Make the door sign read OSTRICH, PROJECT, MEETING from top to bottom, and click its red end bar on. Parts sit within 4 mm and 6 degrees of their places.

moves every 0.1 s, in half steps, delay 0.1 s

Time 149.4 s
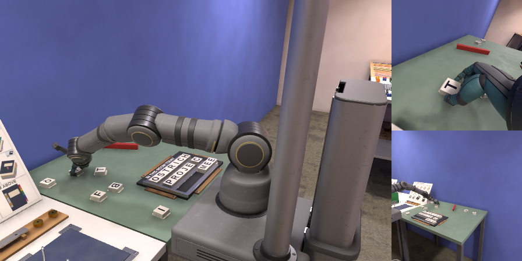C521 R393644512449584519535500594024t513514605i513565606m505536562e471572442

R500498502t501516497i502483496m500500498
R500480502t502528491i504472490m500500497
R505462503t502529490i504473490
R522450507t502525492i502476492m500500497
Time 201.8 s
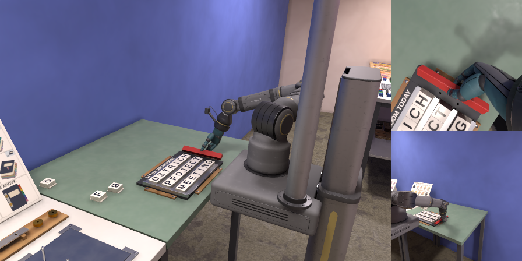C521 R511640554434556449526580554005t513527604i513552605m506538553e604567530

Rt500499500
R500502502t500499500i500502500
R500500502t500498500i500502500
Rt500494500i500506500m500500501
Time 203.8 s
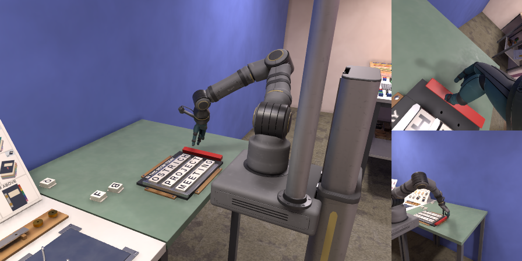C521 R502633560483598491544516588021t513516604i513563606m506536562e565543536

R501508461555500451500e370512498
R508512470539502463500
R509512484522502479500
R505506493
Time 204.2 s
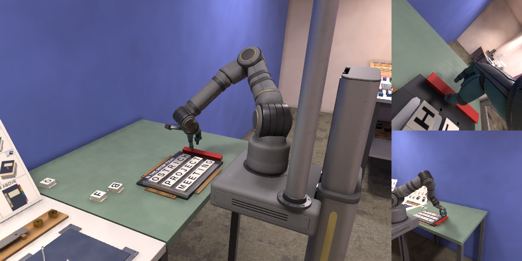C521 R503634555507598519543480588021t513516604i513563606m506536562e549544536

hold
hold
hold
hold
R505516503
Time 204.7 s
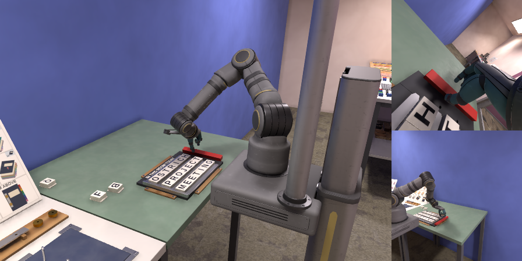C521 R503635554512597523543474586021t513516604i513563606m506536562e546545535

R508528506500498500500t500502500i500496500
R508532508t500505500i500494500
R504524507i500494500
R501514504t500504500i500494500
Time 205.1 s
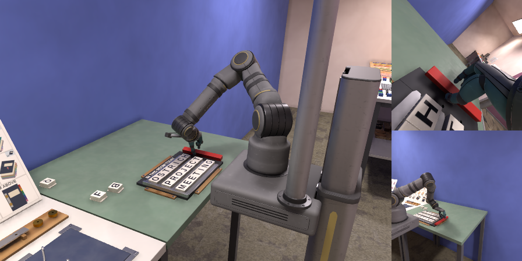C521 R505639555511597523542474587017t513518604i513559606m506536562e545547536

R500508502t500504500
Rt500502500i500498500
Rt501508498i502490497m500500499
R500494500t501518494i503480492m500500497
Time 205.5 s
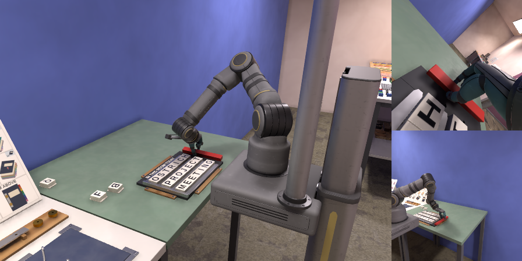C521 R505641556511597523542474587012t513521605i513556606m506536562e545548537

R499490496498500498500t502523492i504476490
R496486484494502499500i504478491m500500497
R491490471487504499500t502523492i504477491m500500497
R489494459t502522492i504479491e496502501
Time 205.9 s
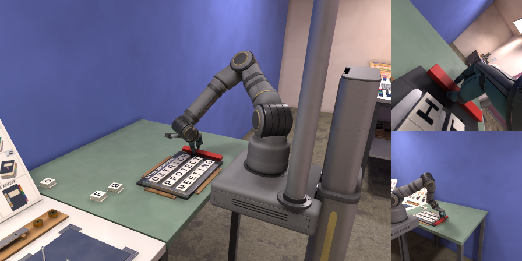C521 R504639554512597520543476587009t513523604i513553605m506536559e545547536

R488500458t502520494i503481493m500500497
R490502465t502516495i502484494
R493504477498500500500t501514496i502486495m500500497
Rt501511497i502489497
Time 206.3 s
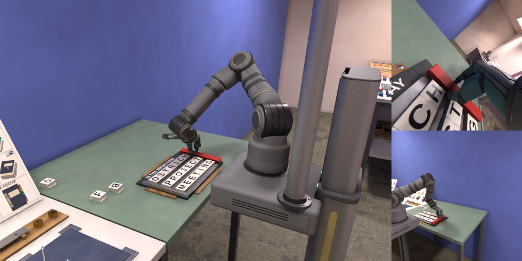C521 R503639548512598518544479587010t513522604i513553605m506536556e544548536

R497504495495500503500t501509497i502491497m500500498
R500504500493500504500t501509498m500501498
R500504502489500505500t501508498i501491497
R503504505486500509500t501512497i502485495
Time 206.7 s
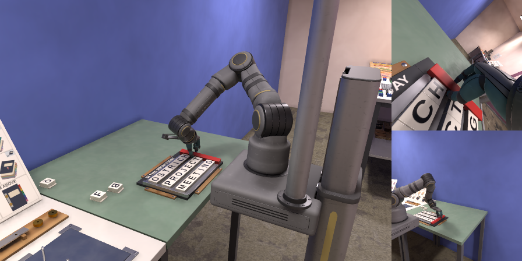C521 R502640547511598515544482588010t513523604i514555605m506537553e544548537

R504504507480500513500t502519494i503478492m500501500
R504506507479500515500t502522492i504476490
R504504507481500515500t502523492i504475490
R503504505486500511500i504477491
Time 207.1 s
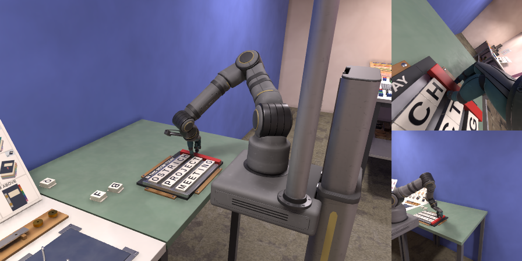C521 R503640547503600503545496589010t513523604i513554605m506538553e551546537

Rt503521493i504479492
R500502502t502518494i502482493
Rt501515496i500484495
Rt501514496i500485495
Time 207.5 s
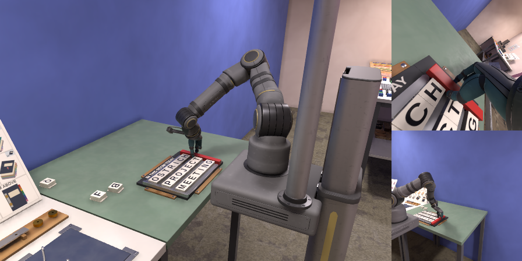C521 R503640548500600499545501589010t513523604i513554605m506538553e554546538

Rt501510498i502489497
Rt501503499i501496499
Rt501500500i501500500
Rt500499500i500501500
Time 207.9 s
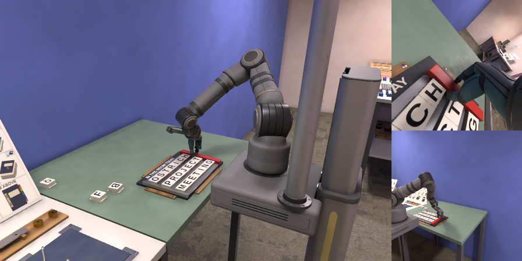C521 R503640548500600499545501589012t513522604i513555606m506538553e554546538

Rt500498500i500501500
Rt500498500i500502500
Rt500495500i500506500m500500501
Rt500495500i500507499m500499504
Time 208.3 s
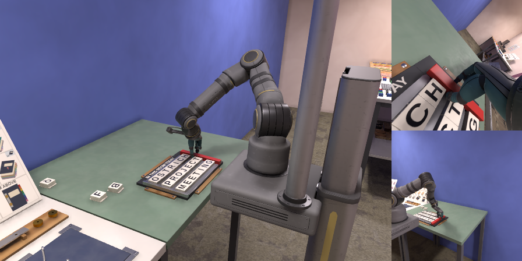C521 R503641548500600500545500589016t513519604i513558606m506538553e554546538

Rm500500505
Rm500500505
Ri500501500m499500505
hold
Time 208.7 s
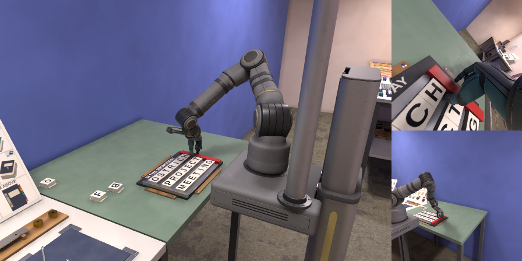C521 R503641548500600500545500589022t513515604i513563605m506538558e554546538

Rm500499503
R500496500
R500492500
R500482500e510494498
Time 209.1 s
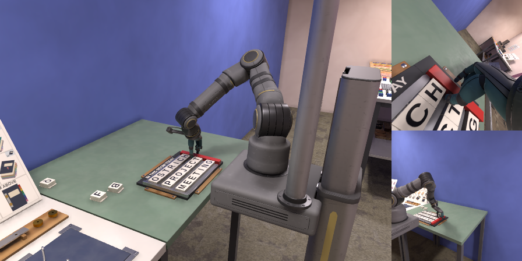C521 R503640548500600500545500589022t513515604i513563605m505537562e554546538

R502474498496500501500
R507470476480500511500
R515474456463500519500
R520488452465500518500
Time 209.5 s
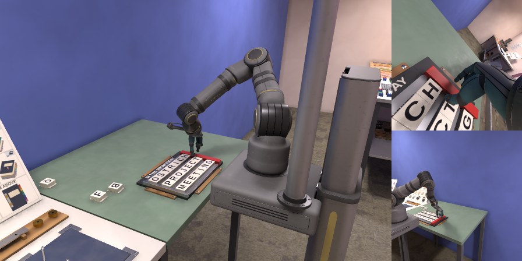C521 R504636544496599491545510589022t513515604i513563605m505536562e560543536

R520502469
R513516485
R505520495
R502520500e498516511
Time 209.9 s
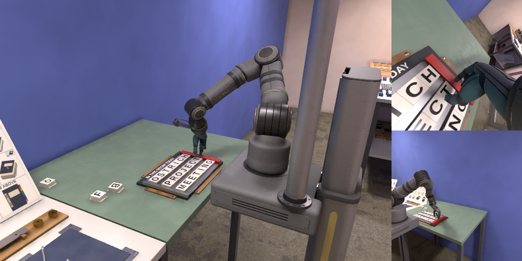C521 R506637540491598482544520588022t513515604i513563605m505536562e566542536

R500520498
R500518498i499502501
hold
R497502497i499504502
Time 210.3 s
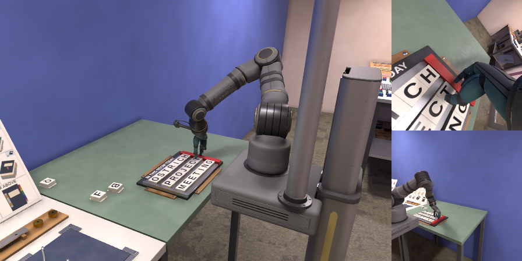C521 R507637540491598483544519588020t513515604i513560604m505536562e566543536

R495488497i499505502
R484482504i499505502
R475482516500500498500i500504501
R477498534518500490500i501500500
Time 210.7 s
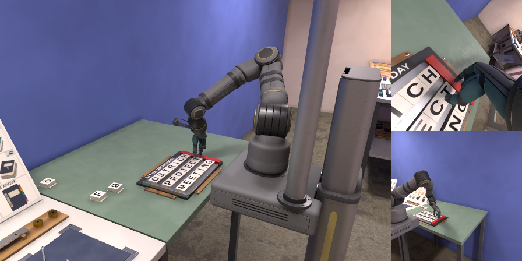C521 R505636540491598482544520588023t513515604i512565606m506536562e566543536

R484518547537500481500i501498499
R493530541535500482500i500498499
R497530523522500489500t500502500i500495499
R500522508t500508500i500491500
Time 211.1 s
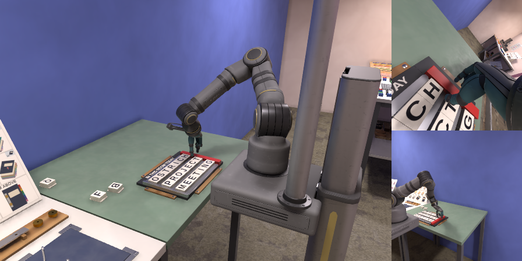C521 R503639548500600499545501589021t513515604i513563605m506536562e554544537

R500514502t500503500i500496500
R500508500t501516496i502485496m500500499
Rt500502500i500497500m500500501
R500500500t500499500i500501500m500500501
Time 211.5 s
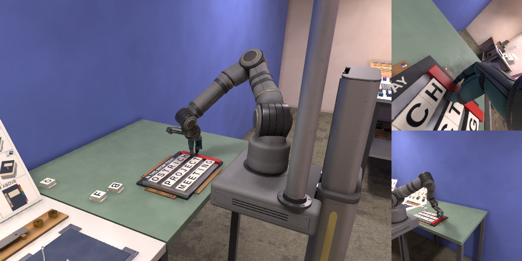C521 R503641548501600500545500589012t513521604i513555605m506536562e553546537

Rt501514497i502486496m500500499
R500498502t503529489i505472487m500500497
R500496502t504537481i506465479
Ri506467480m500500497e507502503
R500496500t505538480i507465479m500500497
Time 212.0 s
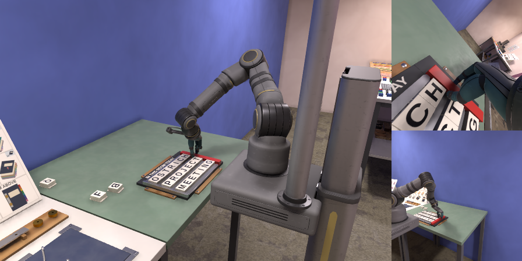C521 R503641548501600500545500589009t513523604i513553604m506536560e553545537

hold
Rm500500497
Rt504535482i506467481
Rt503526490i504475489
R500500500t501509497i501491497m500500501
R502502500t500499500i500501500
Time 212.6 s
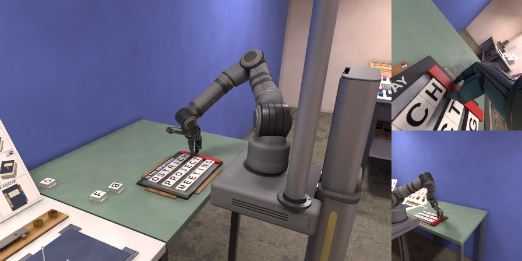C521 R503641548501600500545500589009t513523604i513554605m506537556e554546538

Rt500499500
Rt500499500i500501500
R500500500t500498500i500502500
R500494500t500497500i501503500
R500474500t500490500i500510500m500500503
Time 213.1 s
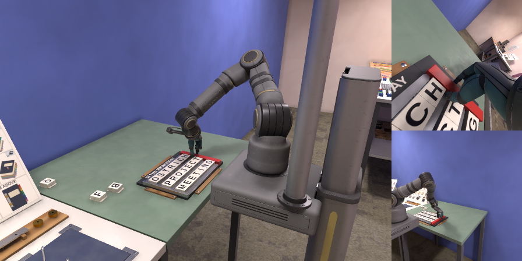C521 R503641548501600500545500589014t513520604i513556605m506537557e554546538

R500450502t500486500i500515500m500500504
R504420507t500484500i499518500m500500504e533456472
R508400517t499485500i499516500m500500503e545448465
R512392528t500490500e555448461
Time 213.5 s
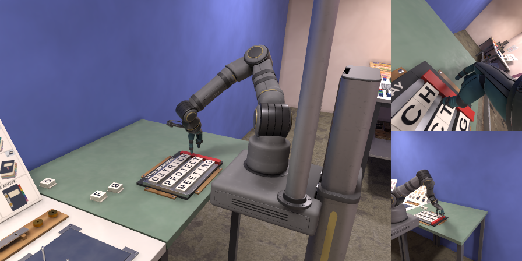C521 R504629548501600500545500589041t513503604i513576605m506536561e559539534

R518396535t500495500e554454459
R519418537
R515442531
R509470521
